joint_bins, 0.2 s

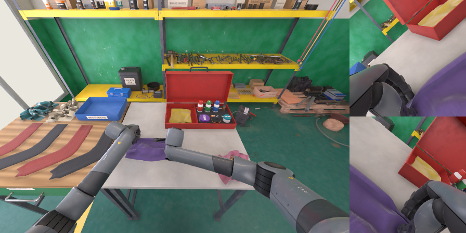R joints 45 25 -69 88 12 -74 83, 594 5 838, 2 0 -100, 99 -11 2, 16, tips 17 28 124, 25 61 125, 6 60 125, -13 40 66. L joints 16 25 -20 93 16 -62 21, 626 231 839, 3 0 -100, -99 11 -3, 16, tips 17 -28 124, 25 -60 125, 6 -59 125, -13 -40 67. Torso joints 700. Base. Head 0 42. Camera 132 0 1462, 74 0 -67, 0 -100 0

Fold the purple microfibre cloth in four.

128 128 128 128 128 128 128 13 128 130 128 127 125 128 128 126 128 128 128 128 128 128 128 128 128 128 128 11 127 127 128 128 130 128 128 131 129 128 128 128 128 128 128 128 128 128
